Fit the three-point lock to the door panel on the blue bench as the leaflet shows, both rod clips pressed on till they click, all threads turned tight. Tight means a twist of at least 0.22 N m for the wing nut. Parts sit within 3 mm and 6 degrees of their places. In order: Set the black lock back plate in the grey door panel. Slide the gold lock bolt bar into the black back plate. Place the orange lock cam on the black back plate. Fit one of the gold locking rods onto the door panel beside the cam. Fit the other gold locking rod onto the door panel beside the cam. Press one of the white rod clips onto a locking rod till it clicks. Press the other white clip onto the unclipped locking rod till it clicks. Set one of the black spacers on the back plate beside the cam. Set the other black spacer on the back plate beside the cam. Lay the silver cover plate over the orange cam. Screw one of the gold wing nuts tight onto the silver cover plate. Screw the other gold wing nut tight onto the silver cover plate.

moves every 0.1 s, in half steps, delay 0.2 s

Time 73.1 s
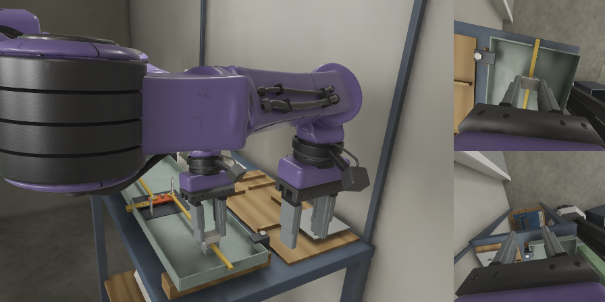C521 R534580370500600500413500451051e477516309 L497604402510598482413500450035e441536477

L500508500
L500514500
L500520500
L500524500
L500530500
L500532500
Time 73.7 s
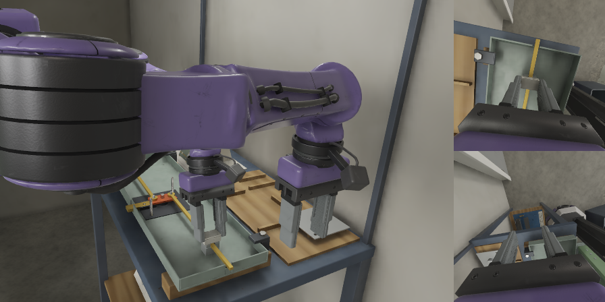C521 R534580370500600500413500451051e477516309 L497604402511598482413500450035e441536477

L500534500
hold
L500532500
hold
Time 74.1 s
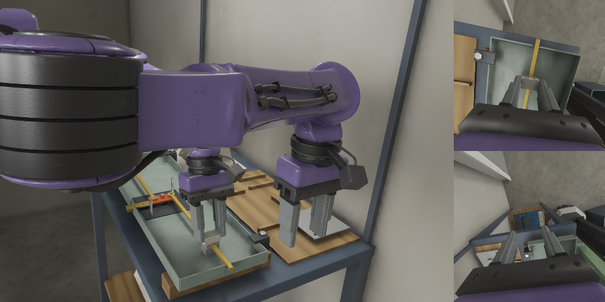C521 R534580370500600500413500451051e477516309 L497604402511598481413500450035e441536478

hold
L500530500
L500522500
L500514500
L500508500
L500502500
hold
